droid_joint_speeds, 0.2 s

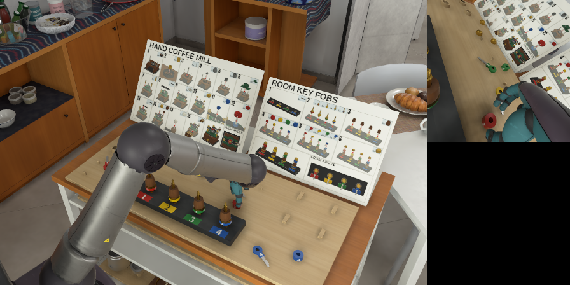R joints 21 36 10 91 41 43 -92, 592 -22 870, 0 0 -100, 65 76 0, 41, tips 15 19 124, 24 75 125, 6 75 125, -10 40 66, -22 39 59. Torso joints 585. Base. Camera -104 -610 1783, 56 55 -61, 69 -72 -1

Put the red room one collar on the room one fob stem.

[0.03, 0.09, 0.04, 0.02, 0.04, -0.09, -0.10, 0.57, 0.000, 0.000, 0.000, 0.000, 0.000, 0.000, 0.000, 0.000, 0.000, 0.000, 0.000, 0.000, 0.000, 0.000, 0.000, 0.000, 0.000, 0.000, 0.00]
